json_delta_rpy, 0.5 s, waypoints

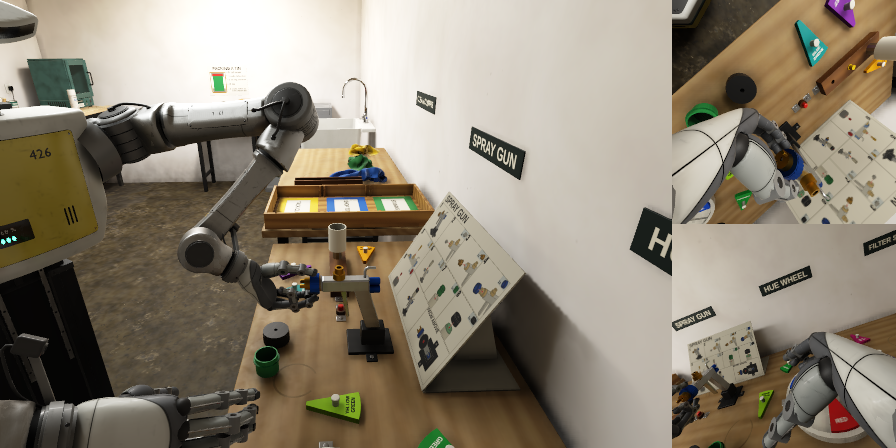R 616 -62 200, -8 84 -53, 97 18 13, 104, tips 9 -10 133, 25 112 135, 7 113 135, -11 113 131. L 553 275 160, 85 52 0, 8 -15 99, 48, tips 13 -18 134, 25 -82 135, 7 -83 135, -11 -43 71. Base. Camera 938 -295 596, -45 80 -40, 87 49 -1

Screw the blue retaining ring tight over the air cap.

{"right": {"position": {"x": 0.1, "y": 1.0, "z": 0.0}, "rotation": {"roll": -0.1, "pitch": 0.0, "yaw": 0.0}, "thumb": {"thumb_x": 0.0, "thumb_y": 0.1, "thumb_z": 0.0}, "index": {"index_x": 0.0, "index_y": -0.1, "index_z": 0.0}, "middle": {"middle_x": 0.0, "middle_y": -0.1, "middle_z": 0.0}, "ring": {"ring_x": -0.1, "ring_y": -0.1, "ring_z": 0.0}}, "left": {"position": {"x": -0.2, "y": 1.4, "z": -0.2}, "rotation": {"roll": -55.5, "pitch": -26.9, "yaw": 14.0}, "thumb": {"thumb_x": -0.5, "thumb_y": -0.2, "thumb_z": 0.0}, "index": {"index_x": 0.0, "index_y": -0.2, "index_z": 0.0}, "ring": {"ring_x": 0.0, "ring_y": 0.2, "ring_z": -0.2}}}
